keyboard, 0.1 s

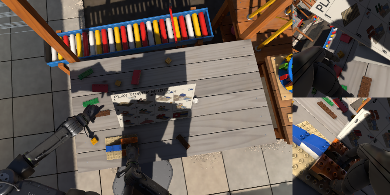R -74 1129 -115, 0 100 0, -12 0 99, 25, tips 13 19 104, 21 57 105, 10 57 104, -8 36 47, -18 35 43. L -240 1014 91, 4 100 -2, -50 0 -87, 60, tips 13 10 103, 13 -88 104, 5 -37 62, -8 -34 55, -18 -33 50. Base. Camera 1933, 1 98 17, 100 -1 0

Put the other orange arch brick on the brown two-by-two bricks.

R> r3 x15 thumb -2 -9 8 index 1 6 3 middle 1 5 3 L> a6 f8 w6 q3 x19 thumb 0 -4 -5 index 0 6 -5
